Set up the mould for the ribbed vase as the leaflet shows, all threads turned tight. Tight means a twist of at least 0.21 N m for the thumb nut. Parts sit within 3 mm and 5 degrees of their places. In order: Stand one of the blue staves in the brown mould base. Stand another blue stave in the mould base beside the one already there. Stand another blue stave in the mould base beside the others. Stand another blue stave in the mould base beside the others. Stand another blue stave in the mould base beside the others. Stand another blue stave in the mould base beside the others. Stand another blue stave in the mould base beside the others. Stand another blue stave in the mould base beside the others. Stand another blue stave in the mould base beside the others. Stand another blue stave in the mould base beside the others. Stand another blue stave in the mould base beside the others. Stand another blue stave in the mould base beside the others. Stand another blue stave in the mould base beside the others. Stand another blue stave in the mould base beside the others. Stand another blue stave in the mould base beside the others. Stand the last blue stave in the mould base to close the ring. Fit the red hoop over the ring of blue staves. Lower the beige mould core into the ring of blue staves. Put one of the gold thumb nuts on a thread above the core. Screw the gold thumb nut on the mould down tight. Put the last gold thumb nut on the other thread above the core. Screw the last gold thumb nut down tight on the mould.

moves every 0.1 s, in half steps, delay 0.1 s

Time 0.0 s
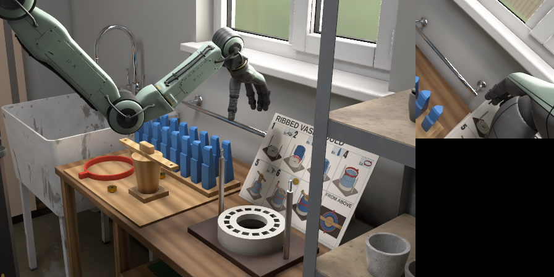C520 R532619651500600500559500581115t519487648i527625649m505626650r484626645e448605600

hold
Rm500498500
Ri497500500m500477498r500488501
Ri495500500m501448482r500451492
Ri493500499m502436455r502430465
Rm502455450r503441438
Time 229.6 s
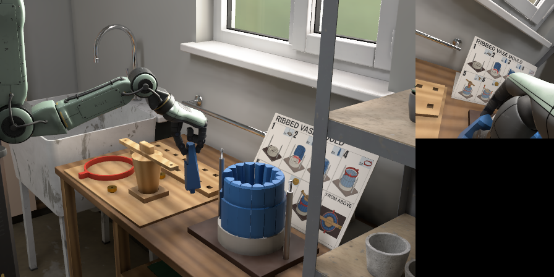C520 R493639618505599511598493521010t519535649i521574650m508554576r486552568e381604578

R521492395498512501500
R521494397498512501500
R523494405498510501500
R522496415498508501500
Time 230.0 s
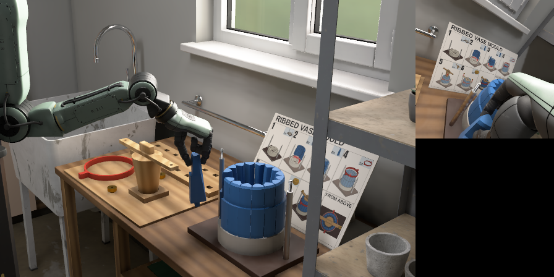C520 R498638595506599510599493512010t519535649i521574650m508554576r486552568e381604580

R523496433498508501500
R526496454497506499500t504521494
R529496478
R533498497498502501500
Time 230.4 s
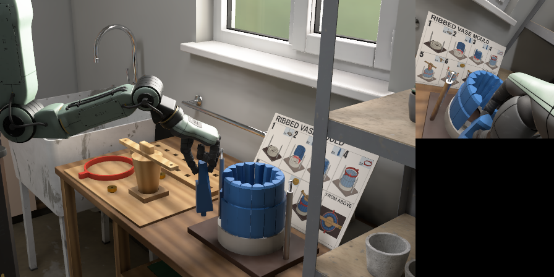C520 R503637582506599510599493508010t520535649i521574650m508554576r486552568e386604580

R534498503
R530498503
R522500501
R514498501
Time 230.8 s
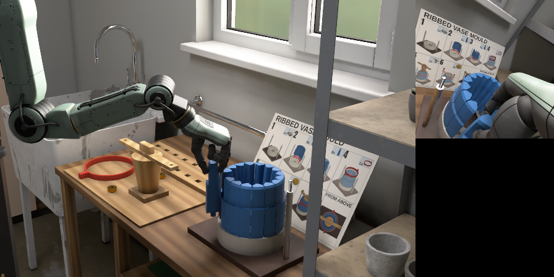C520 R510637582505599509600494507010t520535649i521574650m508554576r486552568e393604579

hold
hold
R500500500
hold
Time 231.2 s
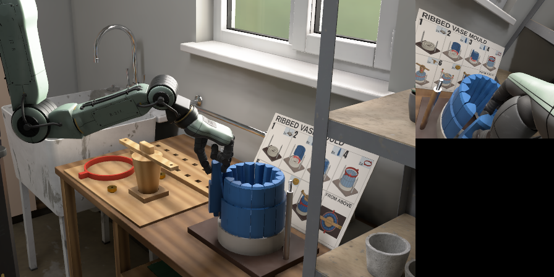C520 R511637582506599509600494507010t520535649i521574650m508554576r486552568e395604579

hold
R508498502
R518498503499500498500
R523498503
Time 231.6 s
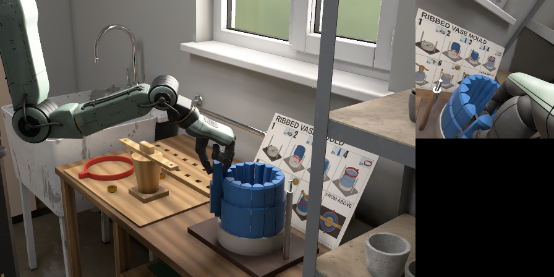C520 R512637582506599509600494507010t520535649i521574650m508554576r486552568e396604579

R523500503
R521500504502502499500
R518498503
R510502501
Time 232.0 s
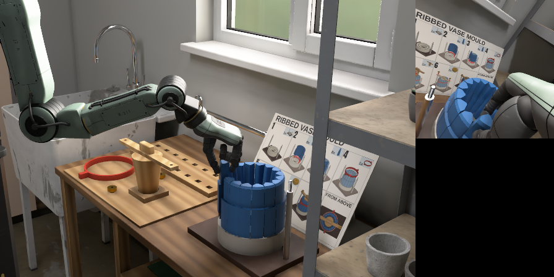C520 R517637583507599509600493506010t520535649i521574650m508554576r486552568e400603579

R503506501
R500512500
R500516500
R500518500
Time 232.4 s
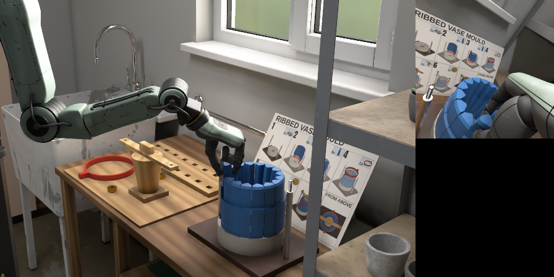C520 R518639583507599509600493506010t520535649i521574650m508554576r486552568e401603579

R500516500
R498514501t502521494
R498512501
R500510500
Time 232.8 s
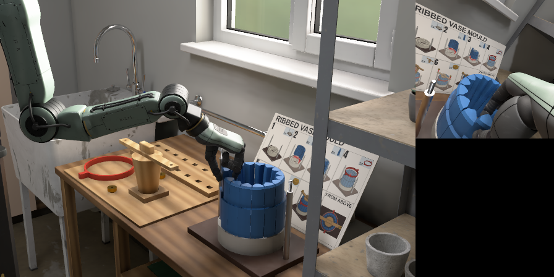C520 R518643583507599509600493506010t520535649i521574650m508554576r486552568e400603579

R500508500
hold
hold
hold
R499506498500502500500
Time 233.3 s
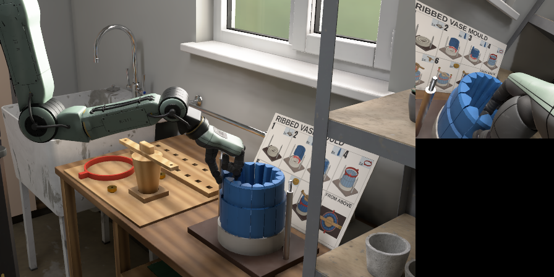C520 R518644583507599509600493506010t520535649i521574650m508554576r486552568e400603579

R499512498t502516496i503484495
R500510500t501505499i501495499
R500504500t500499500i500501500
hold
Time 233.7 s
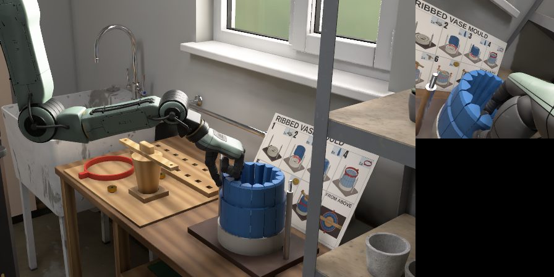C520 R518646583507599509600493505011t520534649i521575650m508554576r486552568e400603579

R500498500t500499500
R500486500i500500499
R500474500t500497500i499502500
R500470500t500494500i499508500m500499503r500498503
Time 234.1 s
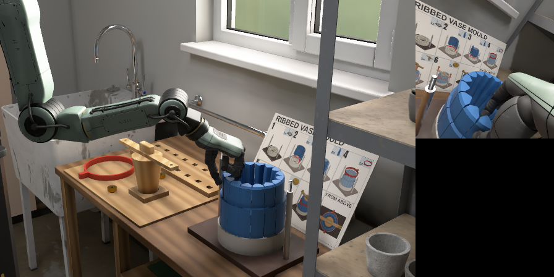C520 R518644583507599509600493505014t519532649i521576650m508554576r486552568e400603579

R500470500t500494500i499508500m500499505r501497507
R500466500t500497500m500499509r501497508
R499462498m500499509r500499507
R499464498t500501500m500498505r500500505
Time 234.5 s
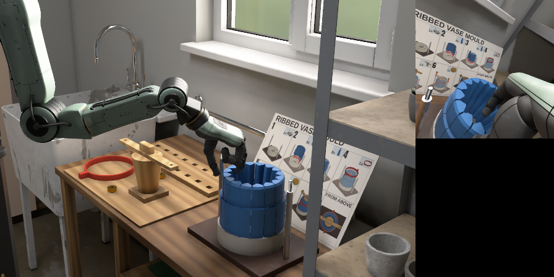C520 R518637583507599509600492505022t519527649i520584650m508552583r487549575e401603579

R500472500m500499504r500500503
R500486500m500500503
hold
Rm500501501r500500501
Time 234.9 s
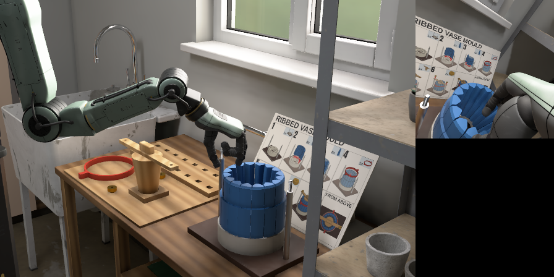C520 R518632582507599509600493505021t519527649i520585650m508551589r487549579e402603578

Rm500501501
hold
Rt500496501i500506502m499501506
Rt500484502i502518502m498506526
Rt500470501i505530501m497533551
Rt501468498i509531498m499561551
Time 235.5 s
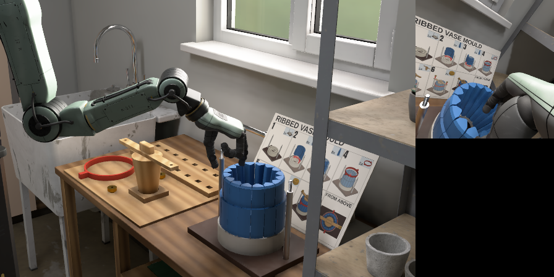C520 R518632582507599509600493505039t519517651i521598652m507554608r487549580e402603578

Rt500476496i506519497m502563530
Ri506510497m502538507
Ri503504499m502518500
hold
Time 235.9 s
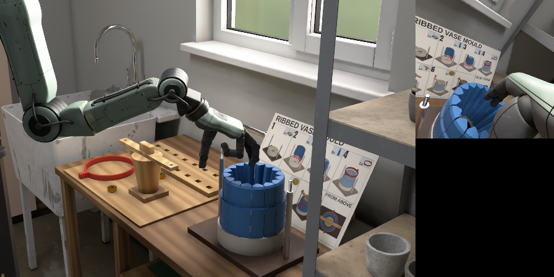C520 R518632582507599509600493505114t519488648i530624649m508620649r487549580e402603578

hold
hold
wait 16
R485502514498506501500t500504501i500499500m500499500
R468506528498512501500t500509502i500496501m500496500
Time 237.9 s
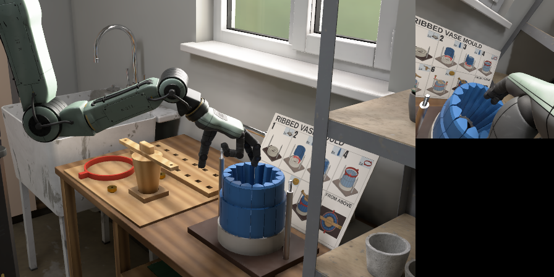C520 R518632582507599509600493505115t519487647i531625649m508625650r487549580e402603578

R451510543497516502500t500512501i500493501m500492500
R438510553497520502500t500513500i500491500m500490500
R429512560498522504500t500511500i500490500m500489500
R425516563498524504500t500510500i500490500m500490500
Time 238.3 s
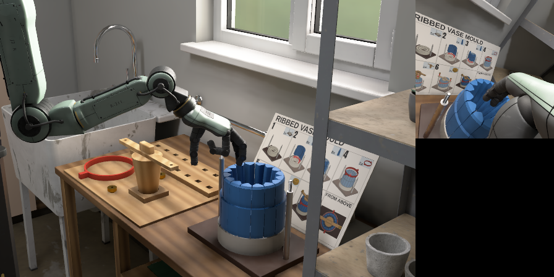C520 R508634591506600506600494493098t519500649i531617650m508618650r487549580e392604580

R427516561498524504500t500510500i500490500m500490500
R429514560498522504500t500511500i500490500m500489500
R429514560499522505500t500511500i500490500m500489500
R428516559499522505500t500510500i500489500m500489500
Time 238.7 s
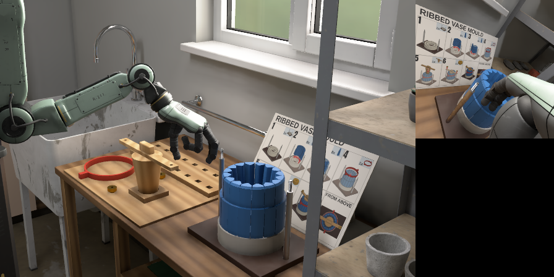C520 R492637605505600503597496475072t519513649i530604650m508604650r487549580e381603577

R428518559499522505500t500508500i500489500m500489500
R425520558500522507500t500501500i500494500m500495500
R423520559501522506500t500501500i500495500m500495500
R418524558503520505500t500499500i500498500m500499500
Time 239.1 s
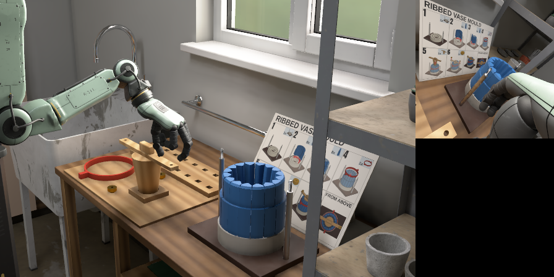C520 R476641618503600501591497459049t519523649i530591650m508591650r487549580e380603573

R412528556503520505500t501507499i500496499m500496499r500500498
R410532556503518505500t500501500i500498500m500498500r500499500
R411534555505516504500t500504500i500497500m500498500r500500499
R412540552506514503500t500510498i500494499m500495499r500500497
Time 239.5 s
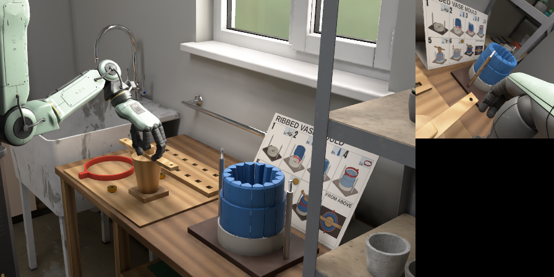C520 R457646630503600502584499445043t520526648i530588650m508588649r487548579e382603570

R412544552506512503500t500499500i500501500m500500501r500500501
R415546552506510503500m500501500
R417546556506510503500m500503501r500500502
R420548561508508502500i500501500
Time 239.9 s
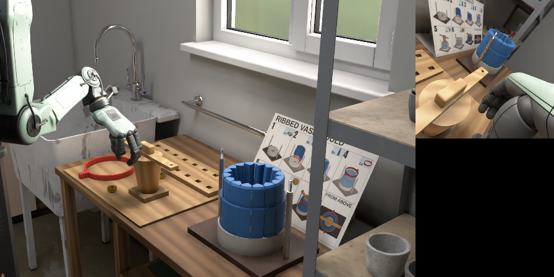C520 R438655642504600506578500437041t520527648i530587650m508587650r487548579e386603572

R423548566508506502500
R425544570506506503500
R425542574505508501500
R427538578503508501500
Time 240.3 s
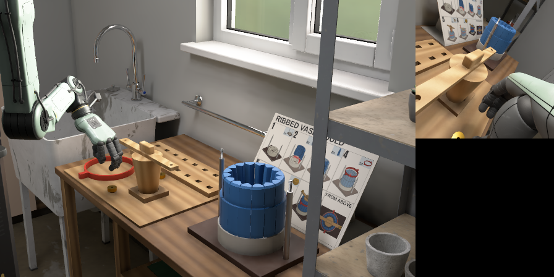C520 R421665656506599511574502433044t520525648i530588650m508588650r487548580e388604582

R428534579501508502500
R428528579501510502500
R431522576500512500500
R441520565498510501500
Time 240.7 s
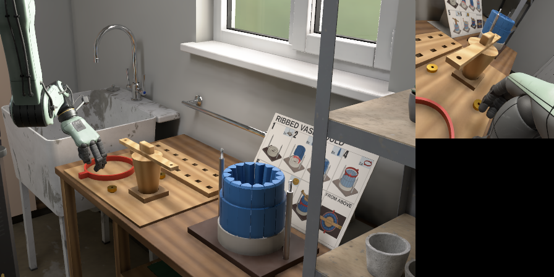C520 R406673673509599512569502428044t520525648i530588650m508588650r487548580e386601602

R452518552498508501500
R466518534498506501500
R482518520498504501500
R492512510
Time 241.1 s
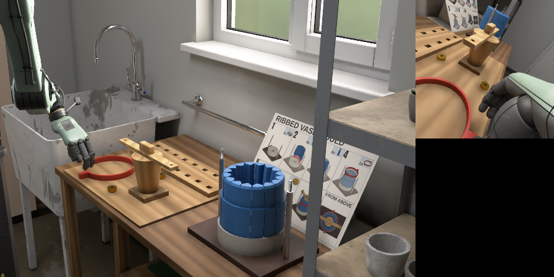C520 R395677685512599509564500423044t520524648i530588650m508588650r487548580e381595620

hold
R501500497501500502500
hold
R500500500
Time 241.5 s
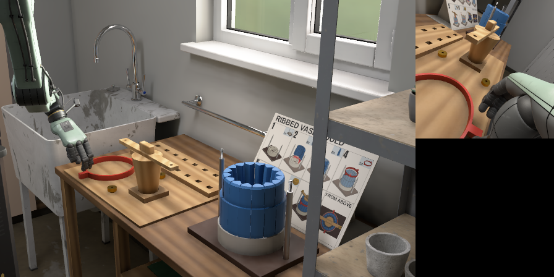C520 R394679686511599509563500423044t520524648i530588650m508588650r487548580e380594622

R499502503
R500514500
R500528500
R500534500500498500500
